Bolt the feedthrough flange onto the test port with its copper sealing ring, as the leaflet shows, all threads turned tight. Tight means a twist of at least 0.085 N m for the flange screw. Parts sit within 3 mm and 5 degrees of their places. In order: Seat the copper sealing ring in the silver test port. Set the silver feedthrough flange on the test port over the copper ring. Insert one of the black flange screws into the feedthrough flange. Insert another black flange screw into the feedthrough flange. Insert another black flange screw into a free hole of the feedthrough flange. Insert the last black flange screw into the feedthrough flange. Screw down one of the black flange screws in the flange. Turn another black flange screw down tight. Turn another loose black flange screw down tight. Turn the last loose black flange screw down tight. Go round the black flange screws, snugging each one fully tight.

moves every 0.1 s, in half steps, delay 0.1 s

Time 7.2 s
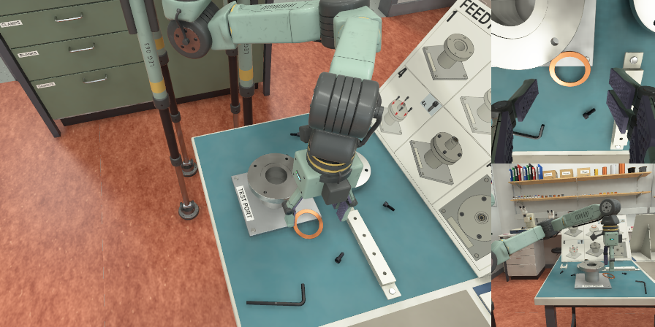C551 R523631332500600500597500526078e542591418

R499536503
R501532502
R500524500
R500516500
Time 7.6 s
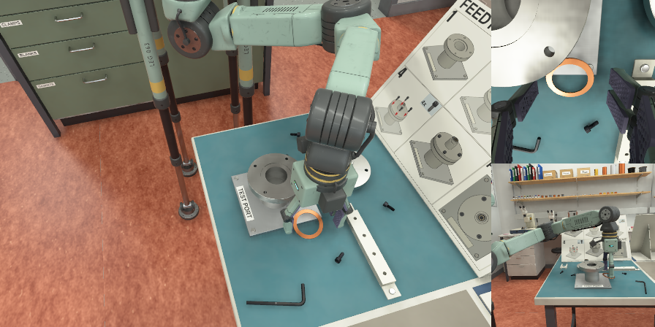C551 R523638333500600500596500527078e544595419

R500508500
hold
hold
R500500500500500500472
hold
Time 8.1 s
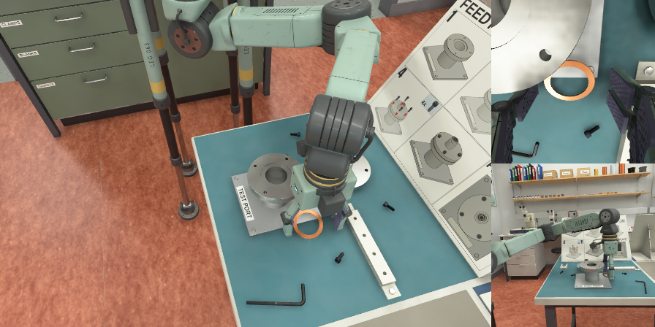C551 R523640333500600500596500527078e544596419

hold
hold
hold
hold
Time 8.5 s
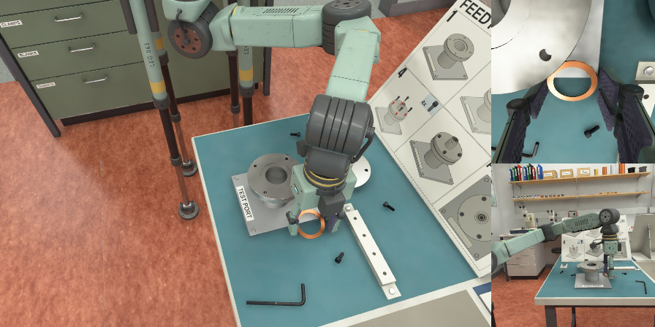C551 R523640333500600500596500527055e544596419

hold
hold
R500500500500500500493
R500500500500500500504
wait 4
R500478500
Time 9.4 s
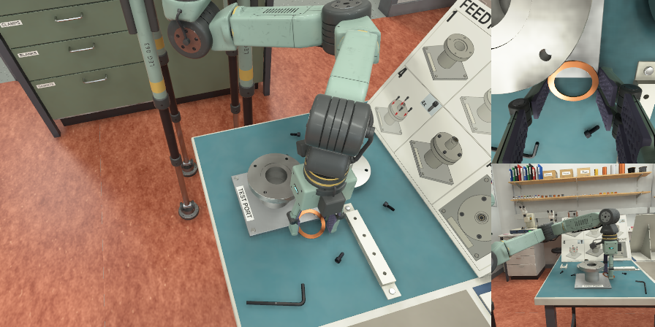C551 R523640333500600500596500527054e544596419

R500454500
R500434500
R497422504
R485408514
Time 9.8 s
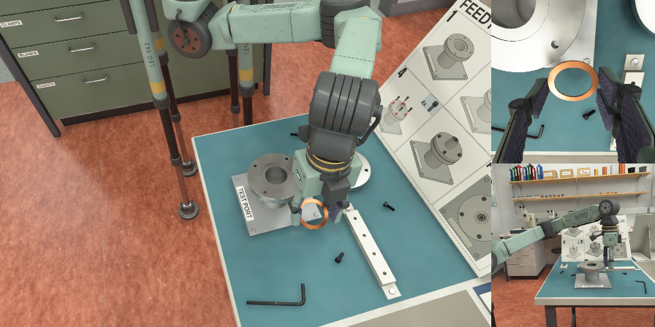C551 R523629333500600499596501527054e543591419

R470402530
R449428551
R434462565
R440502560
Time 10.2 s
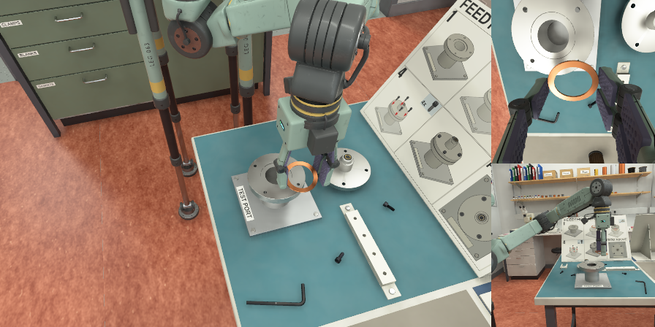C551 R515611341500600499596500527054e541582421

R460532542
R481536520
R494524505
hold
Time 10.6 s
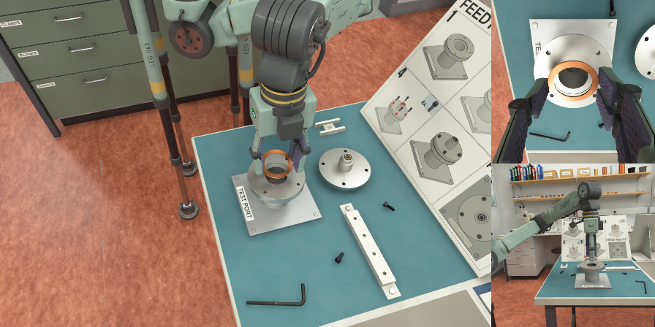C551 R507616349500600499596500527054e543583427

R500504500
hold
hold
hold
R503500496
